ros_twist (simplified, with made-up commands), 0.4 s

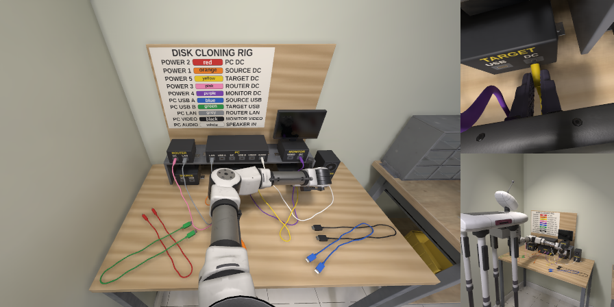R 873 -209 46, 61 12 -79, 19 -98 0, 10. Base. Camera 255 14 670, 78 13 -61, 16 -99 0

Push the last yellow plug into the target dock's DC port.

twist: {linear: {x: 0.029, y: 0.006, z: 0.001}, angular: {x: 0.00, y: 0.00, z: 0.00}}
gripper: {position: 0.000}
cmd_vel: {linear: {x: -0.001, y: 0.000}, angular: {z: -0.001}}
